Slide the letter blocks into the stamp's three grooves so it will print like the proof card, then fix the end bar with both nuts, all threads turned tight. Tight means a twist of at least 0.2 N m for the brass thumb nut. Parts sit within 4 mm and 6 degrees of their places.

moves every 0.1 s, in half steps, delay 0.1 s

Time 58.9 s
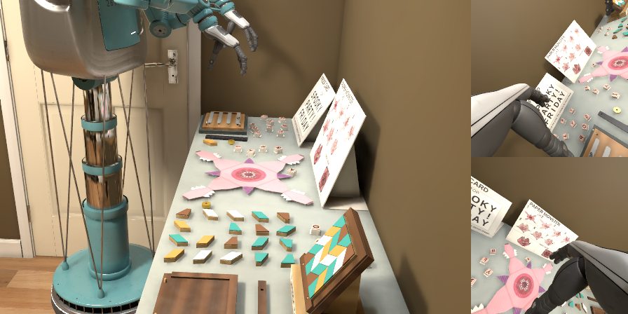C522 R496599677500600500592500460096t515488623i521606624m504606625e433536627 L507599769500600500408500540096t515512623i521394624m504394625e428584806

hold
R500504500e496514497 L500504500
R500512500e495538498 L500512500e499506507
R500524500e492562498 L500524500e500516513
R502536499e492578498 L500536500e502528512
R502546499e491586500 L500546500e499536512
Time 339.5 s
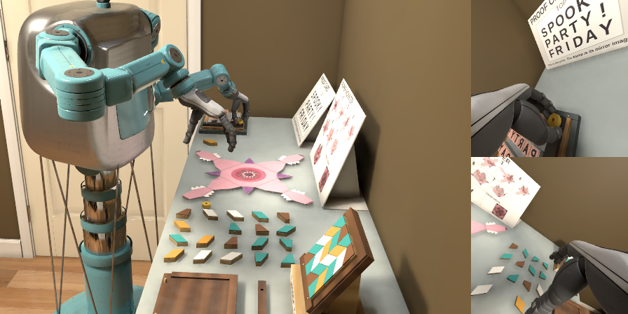C522 R487620562500600500596500472096t515488623i521606624m504606625e426574506 L510671762501600499450500413024t515472624i524433626m506433625e427637722

L499498498501416502500t500501500i500506500m500504500
L502498499501452502500t501501500i500506500m500504500
L500500500501490502500i500501500m500504501
L500502500501524502500m500505500
L500502500501564502500t501495499i499504499m500500499
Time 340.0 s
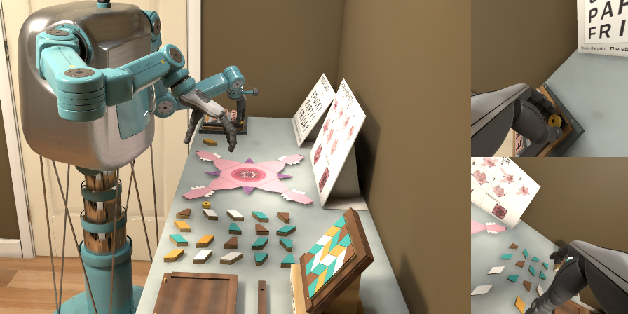C522 R487620563500600500596500472096t515488623i521606624m504606625e426574506 L510670762500600500475500403020t515473625i524437626m506439626e436639716

L499502498500594500500t500491498i499507498m500501498
L499500498500610500500t500491498
L499500498500614500500t500492498i499508498m500503499
L499500498497616499500t501492498
L499500498497614499500t501491498i498509498m500504499
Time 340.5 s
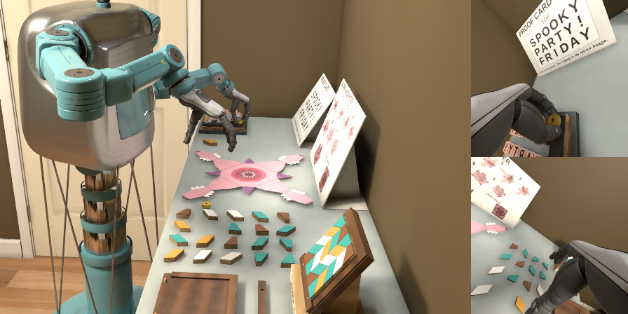C522 R487620563500600500596500472096t515488623i521606624m504606625e426574506 L510671762500600501409500459018t514470624i524437626m506438625e417628735

L497500499498612501500
L497500499498608501500e527434567
L497500499497584499500i499509497
L499498498497554499500
L499498498500526500500
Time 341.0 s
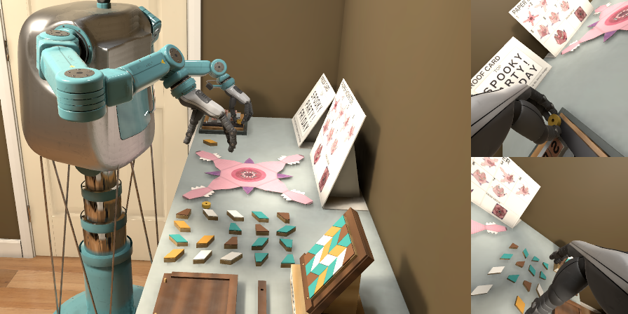C522 R487620563500600500596500472096t515488623i521606624m504606625e426574505 L510671762500600500408500539017t514471624i524438626m506438625e422614750

hold
L497500499
L497500499498500501500
hold
hold
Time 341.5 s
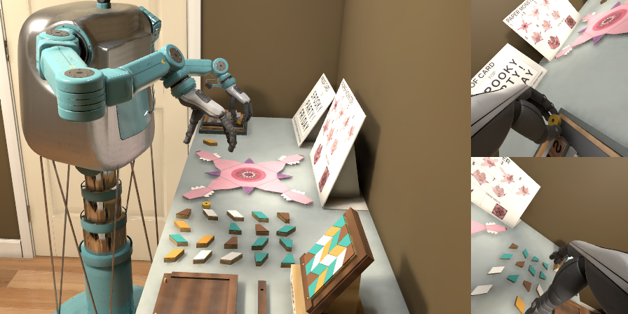C522 R487620563500600500596500472096t515488623i521606624m504606625e426574506 L510670762500600500409500542017t515471624i524438626m506438625e423614750

L496500497500492500500t501492498i499507498
L496500497500478500500t500497499i500503499m500501499
L496502497499446503500t501500500i500499500m500499500e470532469
L496502497499412503500t501501500m500499500e464554446
L498500496500392500500t502502500i500498500m500499500
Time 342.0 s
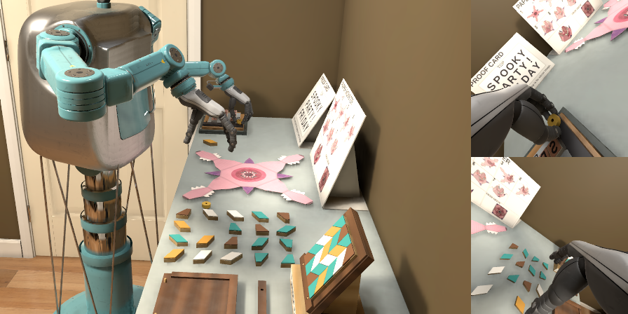C522 R487620563500600500596500472096t515488623i521606624m504606625e426574506 L509671761499600500400499507020t514471624i525437626m506435626e418620745

L500500500502386499500t501503500i500497500m500499500e497574415
L501502502502382499500t500505500i500495500m500498499
L501500502500382500500t500497500i499505499m500501499
L501498502502382499500t500494500i499508499
L501498502502386499500m500499500
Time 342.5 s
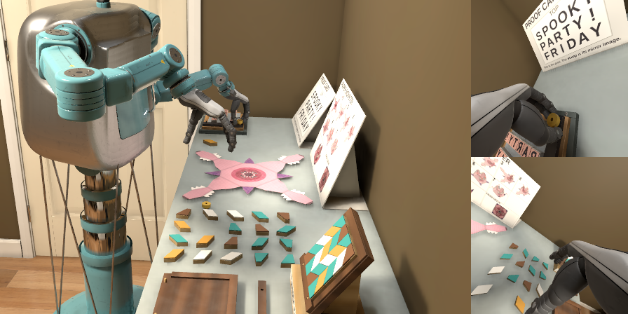C522 R487620562500600500596500472096t515488623i521606624m504606625e426574506 L509671761500600499443499418021t515472624i524437626m506434625e426637722

L500498500503406501500t500495500i499500499m500499500
L498498501501434502500t501498499i499503499m500501500
L498498501501478502500t501494498i499505498m500504499
L498500501501518502500t502490497i499508498m500505499
L498500501502562499500e438492540
